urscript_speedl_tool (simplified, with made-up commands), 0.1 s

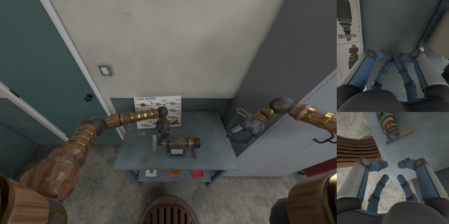R 396 607 379, -42 91 0, 85 40 34, 46, tips 0 -33 179, 32 0 178, 0 33 179, -33 0 179. L -42 853 546, 0 100 0, 87 0 -50, 13, tips 0 16 174, 18 1 175, -1 -16 175, -17 2 175. Base. Head 0 46. Camera 895, 0 72 69, 100 0 0

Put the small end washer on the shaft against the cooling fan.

right: speedl(in_tool([0.000, 0.000, 0.000, 0.00, 0.00, 0.00]), a=5)
right: rq_move(195)
right: set_thumb([0.000, 0.000, 0.000])
right: set_index([0.000, 0.000, 0.000])
right: set_middle([0.000, 0.000, 0.000])
right: set_ring([0.000, 0.000, 0.000])
left: speedl(in_tool([0.000, 0.000, 0.000, 0.00, 0.00, 0.00]), a=5)
left: rq_move(255)
left: set_thumb([0.000, 0.000, 0.000])
left: set_index([0.000, 0.000, 0.000])
left: set_middle([0.000, 0.000, 0.000])
left: set_ring([0.000, 0.000, 0.000])
set_base([0.000, 0.000, 0.00])
set_head([0.00, 0.00])
